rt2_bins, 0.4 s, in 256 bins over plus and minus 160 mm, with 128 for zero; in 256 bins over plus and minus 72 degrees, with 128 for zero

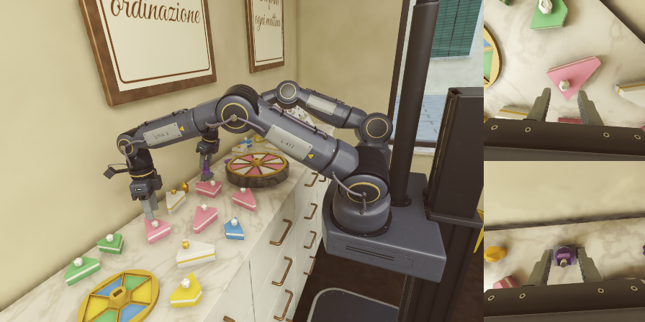R 720 -24 73, 35 -1 -94, 0 -100 1, 42. L 622 384 97, 0 0 -100, 52 -85 0, 42. Base. Camera 34 826 516, 46 -80 -38, -88 -47 -8

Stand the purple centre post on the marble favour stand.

0 128 128 125 128 128 128 247 128 128 128 128 128 128 158 128 128 128
